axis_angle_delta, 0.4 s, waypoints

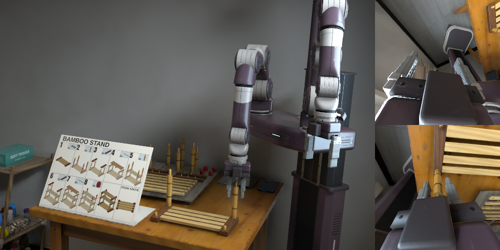R 283 27 116, 0 0 -100, 84 -54 0, 40. L 193 355 332, 1 1 -100, 1 -100 -1, 94. Base. Camera 1201 1410 695, -44 -87 -19, -89 44 5

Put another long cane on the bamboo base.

right position: 0.0 -0.1 1.3; gripper: 4.0
left position: 0.0 0.0 0.0
base: 0.0 0.0 0.0
